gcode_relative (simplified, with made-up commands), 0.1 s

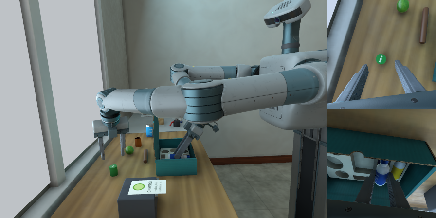R 542 11 877, 57 3 -82, 0 100 3, 29. L 810 93 927, 14 -35 -93, -93 -38 0, 67. Base. Camera 571 853 1248, 3 -98 -18, -100 -2 -5

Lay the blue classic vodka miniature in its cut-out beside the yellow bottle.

T1 G91 G1 X0.8 Y0.1 Z-2.0 A0.0 B0.0 C0.0 S23.1
